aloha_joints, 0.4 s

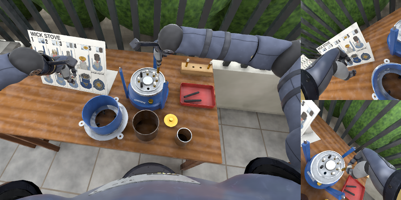R joints 75 32 -85 106 41 -80 76, 565 -79 273, 0 0 -100, 100 0 0, 1, tips 15 34 124, 16 56 126, 7 45 63, -10 43 56, -22 42 51. L joints 69 66 -82 116 46 -62 60, 530 280 254, -1 0 -100, -100 0 1, 12, tips 15 -28 124, 15 -66 125, 6 -44 74, -10 -40 66, -21 -39 60. Torso joints 782. Base. Head -5 60. Camera 117 -6 736, 50 -4 -87, -9 -100 0
[1.200, 1.148, -1.431, 2.019, 0.804, -1.079, 1.043, 0.12, 0.015, -0.028, 0.124, 0.015, -0.066, 0.125, 0.006, -0.044, 0.074, -0.010, -0.040, 0.066, -0.021, -0.039, 0.060, 1.317, 0.561, -1.488, 1.845, 0.724, -1.401, 1.329, 0.01, 0.015, 0.034, 0.124, 0.016, 0.056, 0.126, 0.007, 0.045, 0.063, -0.010, 0.043, 0.056, -0.022, 0.042, 0.051, 0.782, 0.000, 0.000, 0.000, -0.087, 1.047]

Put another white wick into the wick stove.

[1.201, 1.147, -1.431, 2.020, 0.803, -1.080, 1.043, 0.12, 0.015, -0.028, 0.124, 0.015, -0.065, 0.125, 0.006, -0.044, 0.075, -0.010, -0.040, 0.066, -0.021, -0.039, 0.060, 1.255, 0.450, -1.531, 1.857, 0.634, -1.462, 1.445, 0.00, 0.016, 0.039, 0.123, 0.017, 0.049, 0.124, 0.007, 0.044, 0.065, -0.010, 0.043, 0.058, -0.021, 0.041, 0.053, 0.782, 0.000, 0.000, 0.000, -0.085, 1.045]
